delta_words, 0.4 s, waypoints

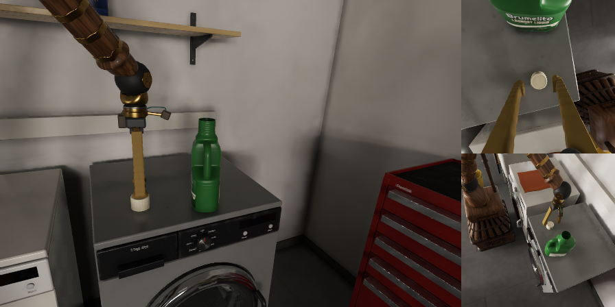R -262 380 753, 0 100 0, 33 0 -94, 84. Camera 457, 2 33 94, 100 -6 0

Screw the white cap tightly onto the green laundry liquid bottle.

R down 50 near 2 ccw 1
